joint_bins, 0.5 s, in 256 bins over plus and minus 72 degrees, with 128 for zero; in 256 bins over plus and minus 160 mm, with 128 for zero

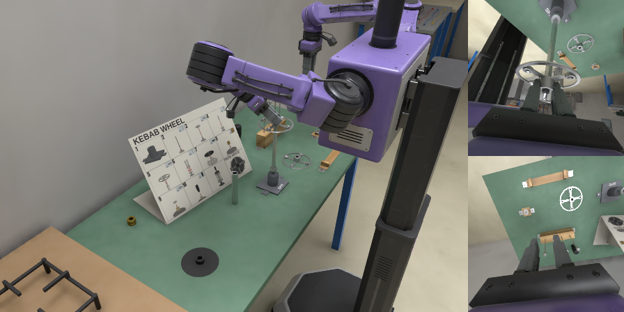R joints 166 81 19 129 -45 -107 76, 380 -329 326, 0 0 -100, 0 100 0, 30. L joints 113 32 55 110 -8 -67 -78, 335 10 279, -53 -46 -71, 66 -75 -1, 25. Torso joints 813. Base. Camera -180 1020 865, 47 -69 -55, -83 -56 0

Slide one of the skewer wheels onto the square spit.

128 129 128 128 128 127 128 81 108 121 122 116 117 141 113 1 128 128 128 128
